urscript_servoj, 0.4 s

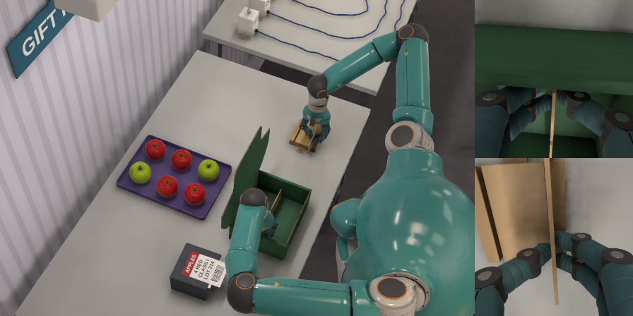R joints 65 107 -89 119 -87 57 35, 280 -467 53, -7 1 -100, -98 18 7, 0, tips 0 -9 145, 12 6 147, -12 6 146. L joints 88 28 -83 96 -91 65 74, 371 -77 58, -11 -24 -96, 98 -19 -6, 0, tips 0 9 145, 12 -6 147, -12 -6 147. Torso joints 480. Base. Camera 261 933 1763, 11 -59 -80, -97 -24 4
servoj([1.1422, 1.8706, -1.5486, 2.0760, -1.5116, 0.9921, 0.6190]) # right
rq_move(255) # right
set_thumb([0.000, -0.009, 0.145]) # right
set_index([0.012, 0.006, 0.147]) # right
set_middle([-0.012, 0.006, 0.146]) # right
servoj([1.5436, 0.4914, -1.4537, 1.6789, -1.5843, 1.1360, 1.2890]) # left
rq_move(255) # left
set_thumb([0.000, 0.009, 0.145]) # left
set_index([0.012, -0.006, 0.147]) # left
set_middle([-0.012, -0.006, 0.147]) # left
set_torso([0.480])
set_base([0.000, 0.000, 0.0000])

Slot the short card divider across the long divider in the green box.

servoj([1.1923, 1.9388, -1.4822, 2.1307, -1.4510, 1.0943, 0.5653]) # right
set_thumb([0.000, 0.002, 0.140]) # right
set_index([0.012, -0.002, 0.143]) # right
set_middle([-0.012, -0.001, 0.143]) # right
set_thumb([0.000, 0.000, 0.141]) # left
set_index([0.012, 0.001, 0.143]) # left
set_middle([-0.012, 0.001, 0.143]) # left
set_base([0.000, 0.000, -0.0003])
